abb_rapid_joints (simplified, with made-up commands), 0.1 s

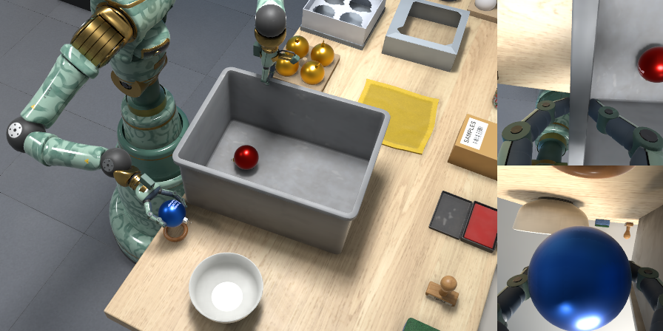R joints 147 125 -144 123 21 -31 -57, 387 -419 976, 95 -20 -26, 16 97 -17, 54, tips 0 -33 96, 0 32 97. L joints 110 3 -85 65 -78 101 -21, 437 -57 1079, 0 0 -100, 8 -100 0, 6, tips 0 9 95, 0 -9 96. Torso joints 360. Camera 834 -908 2036, -28 52 -81, 89 46 -1
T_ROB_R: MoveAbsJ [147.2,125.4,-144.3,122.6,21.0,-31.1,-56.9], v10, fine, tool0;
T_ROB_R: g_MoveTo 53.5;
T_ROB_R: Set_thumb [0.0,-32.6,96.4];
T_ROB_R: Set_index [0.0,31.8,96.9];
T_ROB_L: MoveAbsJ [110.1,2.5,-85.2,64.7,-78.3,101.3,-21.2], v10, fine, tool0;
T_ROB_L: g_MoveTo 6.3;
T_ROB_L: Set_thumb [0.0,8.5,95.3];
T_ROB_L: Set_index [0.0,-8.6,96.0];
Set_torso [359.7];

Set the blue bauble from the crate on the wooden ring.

T_ROB_R: MoveAbsJ [137.4,117.6,-146.9,119.8,-2.8,-26.5,-27.7], v400, fine, tool0;
T_ROB_R: g_MoveTo 38.7;
T_ROB_R: Set_thumb [0.0,-19.3,95.4];
T_ROB_R: Set_index [0.0,13.8,94.8];
T_ROB_L: MoveAbsJ [110.3,2.5,-85.1,64.5,-78.2,101.5,-21.3], v20, fine, tool0;
T_ROB_L: g_MoveTo 0.0;
T_ROB_L: Set_thumb [0.0,-19.7,73.2];
T_ROB_L: Set_index [0.0,28.1,53.1];
